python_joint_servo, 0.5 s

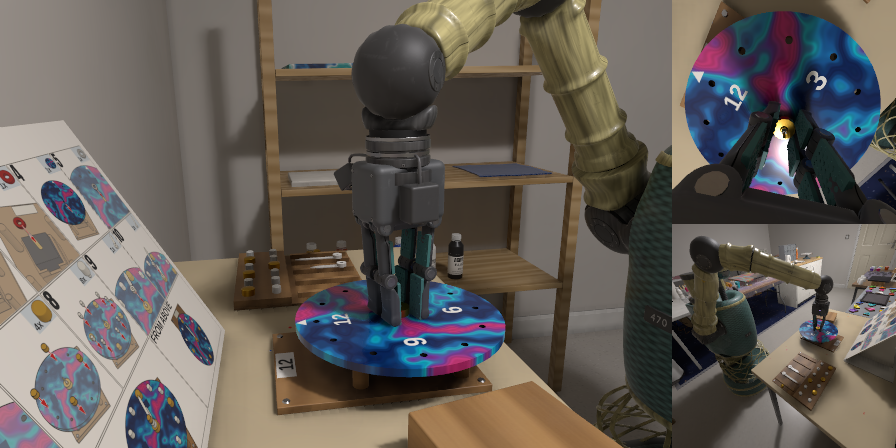R joints 148 -4 38 86 -17 -68 121, 709 134 73, -1 0 -100, -98 -19 1, 21. Torso joints 247. Camera 889 598 284, -23 -94 -25, -97 24 -2
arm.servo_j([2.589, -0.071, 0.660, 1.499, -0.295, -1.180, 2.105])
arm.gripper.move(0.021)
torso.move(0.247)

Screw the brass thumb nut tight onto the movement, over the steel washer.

arm.servo_j([2.658, -0.174, 0.528, 1.501, -0.119, -1.153, 2.561])
arm.gripper.move(0.016)
